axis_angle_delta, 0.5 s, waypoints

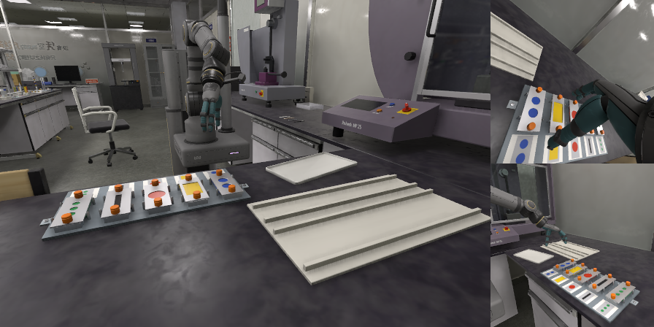R 478 -48 971, 6 -4 -100, 86 -50 7, 81, tips 13 -10 103, 18 88 105, 3 89 105. Base. Camera 1146 -219 1112, -87 34 -35, 37 93 -1

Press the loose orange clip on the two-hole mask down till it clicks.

position: -1.7 -10.1 0.8; rotation: 0.32 -0.70 -0.63 0.1; thumb: 0.0 0.0 0.0; index: 0.0 0.1 -0.1; middle: 0.0 0.0 0.0
base: 0.0 0.0 0.0
